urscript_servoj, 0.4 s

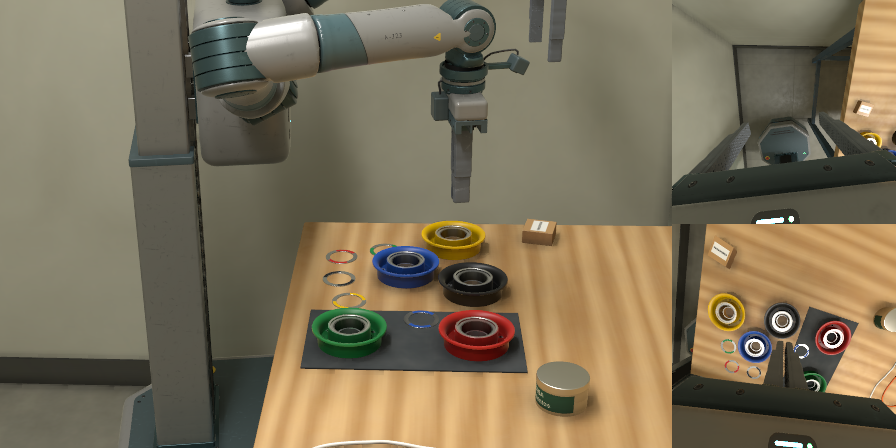R joints 26 115 -18 112 115 -90 13, 361 -586 180, 0 1 -100, 0 -100 -1, 4. L joints 120 -1 -98 63 120 -97 63, 622 -85 261, 0 0 -100, 0 -100 0, 128. Torso joints 590. Camera 36 -2129 845, 8 91 -41, 100 -9 -2
servoj([0.4623, 2.0056, -0.3124, 1.9628, 2.0036, -1.5794, 0.2296]) # right
rq_move(247) # right
servoj([2.0927, -0.0123, -1.7043, 1.0929, 2.0979, -1.6920, 1.1039]) # left
rq_move(0) # left
set_torso([0.590])

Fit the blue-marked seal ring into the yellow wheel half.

servoj([0.7112, 2.0741, -0.8234, 2.0037, 1.8933, -1.3759, 0.0490]) # right
rq_move(241) # right
servoj([2.0921, -0.0147, -1.7047, 1.0875, 2.0969, -1.6934, 1.1005]) # left
